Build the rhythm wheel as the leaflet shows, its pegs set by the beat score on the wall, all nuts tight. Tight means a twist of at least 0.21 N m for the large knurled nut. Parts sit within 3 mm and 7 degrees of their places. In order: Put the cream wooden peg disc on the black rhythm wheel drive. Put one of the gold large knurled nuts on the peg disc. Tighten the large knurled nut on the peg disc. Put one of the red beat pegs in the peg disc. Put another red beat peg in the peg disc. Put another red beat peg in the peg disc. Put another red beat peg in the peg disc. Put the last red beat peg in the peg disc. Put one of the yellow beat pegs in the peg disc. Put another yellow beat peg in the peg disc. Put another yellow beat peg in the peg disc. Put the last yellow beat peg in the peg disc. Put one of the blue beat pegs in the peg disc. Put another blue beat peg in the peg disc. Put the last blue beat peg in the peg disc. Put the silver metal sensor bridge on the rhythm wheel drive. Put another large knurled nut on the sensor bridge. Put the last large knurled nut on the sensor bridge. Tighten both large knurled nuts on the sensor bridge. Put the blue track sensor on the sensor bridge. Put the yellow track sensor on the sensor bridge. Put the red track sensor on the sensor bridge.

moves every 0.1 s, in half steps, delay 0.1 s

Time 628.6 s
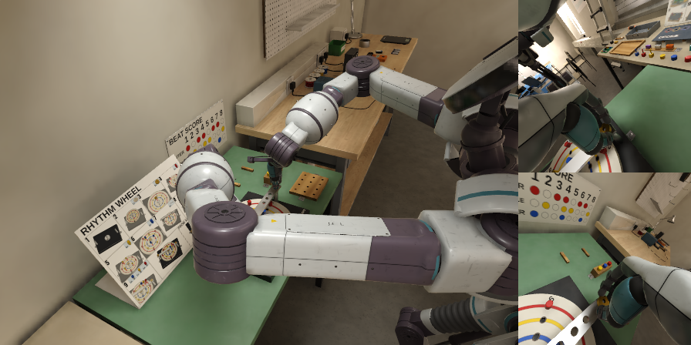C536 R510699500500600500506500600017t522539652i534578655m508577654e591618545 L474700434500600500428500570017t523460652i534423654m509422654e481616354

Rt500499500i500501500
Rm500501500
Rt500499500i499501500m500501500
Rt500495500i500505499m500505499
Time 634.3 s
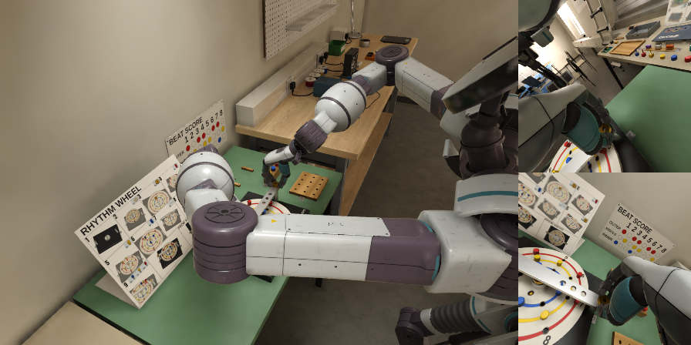C536 R510699500499600500418499557015t522542653i534578655m509577654e619613557 L474700434500600500428500570017t522460652i534423654m509421654e481616354

R503502501501542497500e452502486
R503502501502542499500
R504502500502542499500
R504504500500542500500e455504482
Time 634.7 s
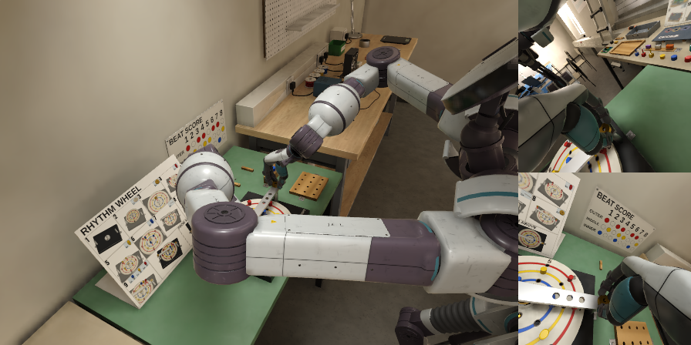C536 R510700500499600500438500578015t522542653i534578655m509577654e610614554 L474700434500600500428500570017t522460652i534424654m509422654e481616354

R504502500501532497500
R505498502501518497500
R505498502
R505498502
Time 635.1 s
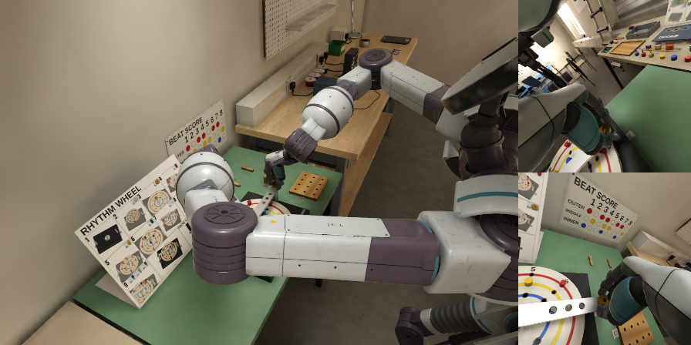C536 R510700500500600500456500590015t523542653i534579655m509577654e603614551 L474700434500600500428500570017t522460652i534424654m509421654e481616354

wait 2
Rt500515495i499491497m500493497
Rt500499500i500499500m500499500
Ri500501500m500501500
hold
Rt499500500i499500500m500501500
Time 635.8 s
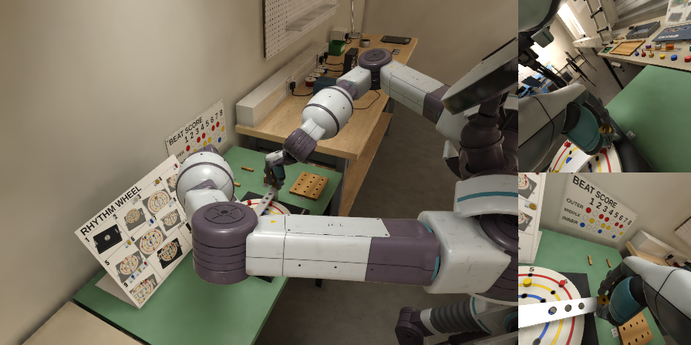C536 R510699500500600500457500590019t523540653i535580656m509578655e603614551 L474700434500600500428500570017t522460652i534423654m509421654e481616354

Rt499499500i499500500
Rt499495499i499504499m500504499
Rt499489500i499507499m500509500
Rt499491500i499507498m500509499
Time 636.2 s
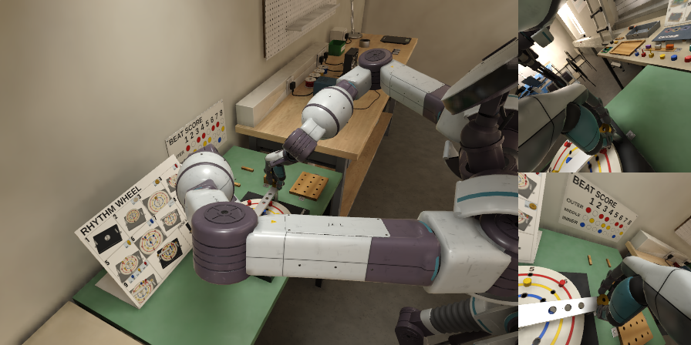C536 R510699500500600500457500590022t523539653i534583656m509580655e603614551 L474700434500600500428500570017t522460652i534423654m509421654e481616354

R501498502i499503499m500504500
Ri500499500
hold
R501500502500482500500
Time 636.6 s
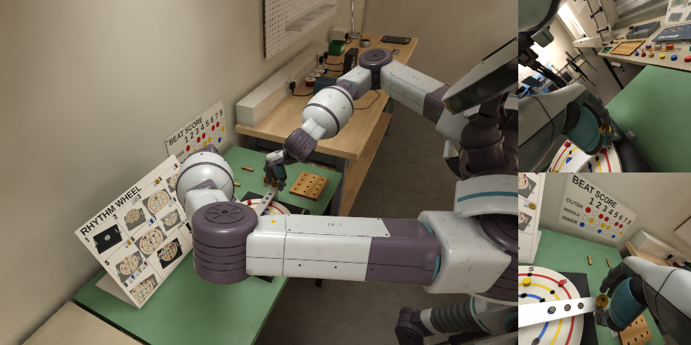C536 R511699500500600500457500590037t522530653i533587654m509587654e603614551 L474700434500600500428500570017t522460652i534423654m509421654e481616354

R501500502500452500500
R503500503498428501500e577490528
R504500505498418501500
R503500503498418501500e585492525
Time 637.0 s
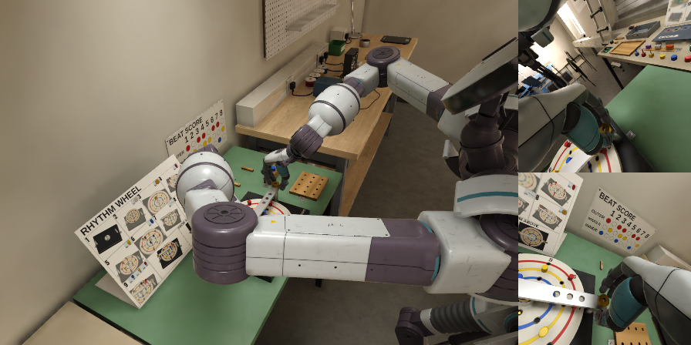C536 R510699500501600501428500569036t522530653i534586655m509587654e611613554 L474700434500600500428500570017t522460652i534423654m509421654e481616354

R502502504498418501500
R501498502496434502500
R502498504496466502500
R502500504496490502500
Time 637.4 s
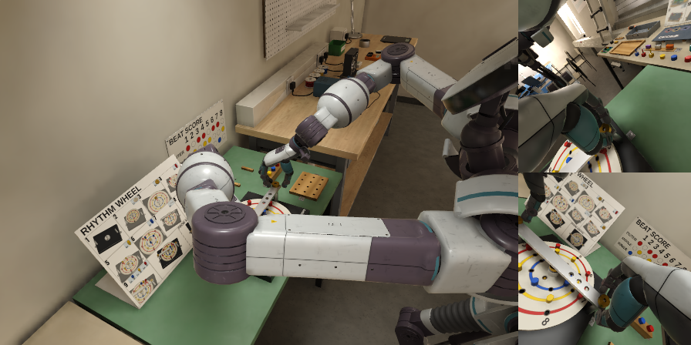C536 R511699500501600501404500526036t522530653i534586655m509587654e625612558 L474700434500600500428500570017t522460652i534423654m509421654e481616354

hold
hold
Rt500503500i500497500m500497500
Rt500504500i500495500m500496500
Ri500495500m500496500
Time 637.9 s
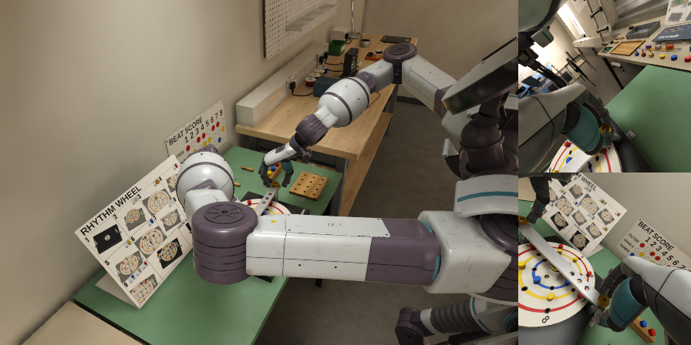C536 R511699501500600500403500525035t522530653i534586655m509586654e627612559 L474700434500600500428500570017t522460652i534423654m509421654e481616354

Rt500503500i500495500m500496500
Rt500503500i500495500m500496500
Ri500499500m500496500
R502500499t500503500m500501500
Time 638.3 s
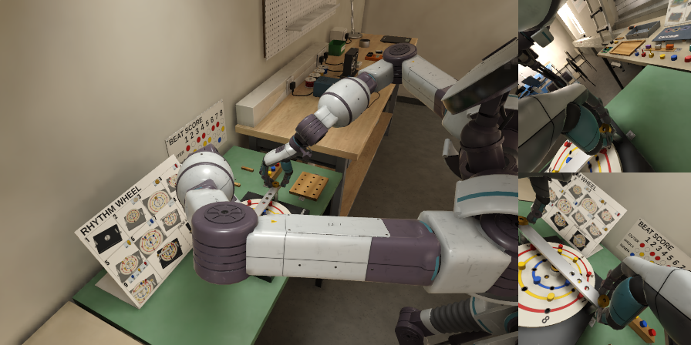C536 R510699501500600500403500525026t522535653i534581655m509581654e627612559 L474700434500600500428500570017t522460652i534423654m509421654e481616354

Rt500503500
Rt500503500
Rt499503500
Rt499503500
Rt500503500
Rt500503500
Rt500503499i499496499m500498499
